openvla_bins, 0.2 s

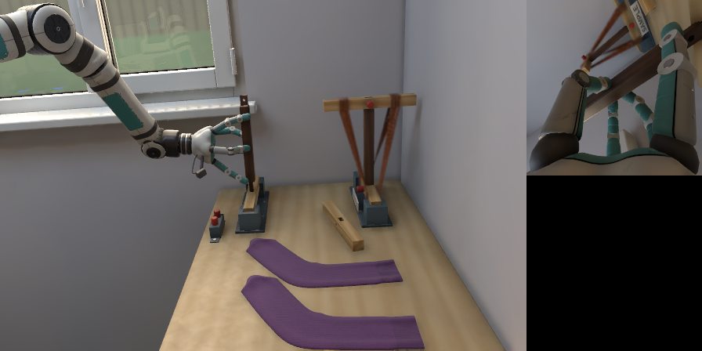R -49 -83 1249, 100 3 3, -2 -35 93, 25, tips 0 -20 144, 94 -30 144, 13 15 145, -14 15 145, -89 -29 145. Base. Camera 563, -8 -93 -35

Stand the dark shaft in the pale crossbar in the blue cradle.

128 129 129 128 128 128 16 128 128 128 128 128 128 128 128 128 128 128 128 128 128 128 128 128 128
